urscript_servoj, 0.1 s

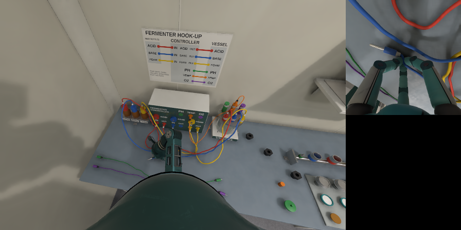R joints 1 7 94 44 -109 86, 398 72 15, -1 5 -100, 25 -97 -6, 0, tips 0 -8 152, 8 4 151, -3 2 152. Torso joints 777. Base. Camera 104 -1 815, 62 -1 -79, -1 -100 0
servoj([0.0245, 0.1226, 1.6347, 0.7676, -1.8995, 1.4940])
rq_move(255)
set_thumb([0.000, -0.008, 0.152])
set_index([0.008, 0.004, 0.151])
set_middle([-0.003, 0.002, 0.152])
set_torso([0.777])
set_base([0.000, 0.000, 0.0000])

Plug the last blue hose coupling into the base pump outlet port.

servoj([0.0235, 0.1232, 1.6190, 0.7616, -1.8913, 1.4884])
rq_move(216)
set_thumb([0.000, 0.014, 0.139])
set_index([-0.018, -0.010, 0.132])
set_middle([0.022, -0.012, 0.131])
set_base([0.000, 0.000, -0.0002])
